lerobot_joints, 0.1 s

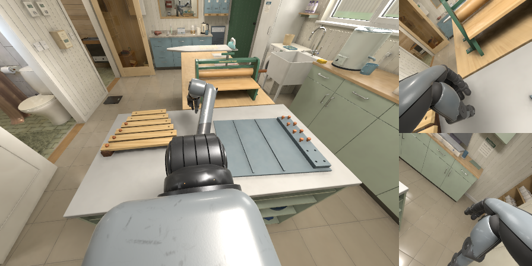R joints 80 53 -44 95 -117 94 -129, 586 -68 339, 0 0 -100, 100 0 0, 96, tips 17 -13 122, 29 106 123, 6 107 125, -18 107 121. L joints 1 25 74 99 -9 -90 23, 117 773 109, 1 0 -100, 17 -99 0, 21, tips 17 -28 124, 25 -66 125, 6 -66 124, -13 -41 67. Torso joints 710. Base. Head 83 45. Camera 60 81 588, 9 70 -70, 99 -12 0
{"right_j1.pos": 79.7, "right_j2.pos": 53.2, "right_j3.pos": -44.2, "right_j4.pos": 94.7, "right_j5.pos": -116.5, "right_j6.pos": 93.8, "right_j7.pos": -129.3, "right_grip.pos": 100, "right_thumb_x.pos": 16.8, "right_thumb_y.pos": -12.7, "right_thumb_z.pos": 121.9, "right_index_x.pos": 29.1, "right_index_y.pos": 106.0, "right_index_z.pos": 123.5, "right_middle_x.pos": 5.6, "right_middle_y.pos": 107.0, "right_middle_z.pos": 124.6, "right_ring_x.pos": -18.0, "right_ring_y.pos": 106.8, "right_ring_z.pos": 121.1, "left_j1.pos": 1.2, "left_j2.pos": 25.2, "left_j3.pos": 74.2, "left_j4.pos": 99.4, "left_j5.pos": -9.3, "left_j6.pos": -90.3, "left_j7.pos": 23.4, "left_grip.pos": 22, "left_thumb_x.pos": 16.7, "left_thumb_y.pos": -27.9, "left_thumb_z.pos": 123.9, "left_index_x.pos": 25.2, "left_index_y.pos": -65.7, "left_index_z.pos": 124.8, "left_middle_x.pos": 5.6, "left_middle_y.pos": -65.8, "left_middle_z.pos": 124.3, "left_ring_x.pos": -13.1, "left_ring_y.pos": -40.7, "left_ring_z.pos": 67.0, "t1.pos": 710.1, "forward.pos": 0.0, "left.pos": 0.0, "turn_left.pos": 0.0, "pan.pos": 83.1, "tilt.pos": 44.7}

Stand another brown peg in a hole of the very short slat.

{"right_j1.pos": 79.7, "right_j2.pos": 53.2, "right_j3.pos": -44.2, "right_j4.pos": 94.7, "right_j5.pos": -116.5, "right_j6.pos": 93.8, "right_j7.pos": -129.3, "right_grip.pos": 100, "right_thumb_x.pos": 16.8, "right_thumb_y.pos": -12.7, "right_thumb_z.pos": 121.9, "right_index_x.pos": 29.1, "right_index_y.pos": 105.9, "right_index_z.pos": 123.5, "right_middle_x.pos": 5.6, "right_middle_y.pos": 107.0, "right_middle_z.pos": 124.6, "right_ring_x.pos": -18.0, "right_ring_y.pos": 106.8, "right_ring_z.pos": 121.1, "left_j1.pos": 3.9, "left_j2.pos": 24.6, "left_j3.pos": 69.3, "left_j4.pos": 99.9, "left_j5.pos": -9.7, "left_j6.pos": -90.6, "left_j7.pos": 22.8, "left_grip.pos": 22, "left_thumb_x.pos": 16.8, "left_thumb_y.pos": -27.7, "left_thumb_z.pos": 123.9, "left_index_x.pos": 25.0, "left_index_y.pos": -65.8, "left_index_z.pos": 124.8, "left_middle_x.pos": 5.6, "left_middle_y.pos": -65.9, "left_middle_z.pos": 124.3, "left_ring_x.pos": -13.4, "left_ring_y.pos": -40.7, "left_ring_z.pos": 67.1, "t1.pos": 710.1, "forward.pos": 0.1, "left.pos": 0.0, "turn_left.pos": 0.0, "pan.pos": 83.1, "tilt.pos": 44.7}
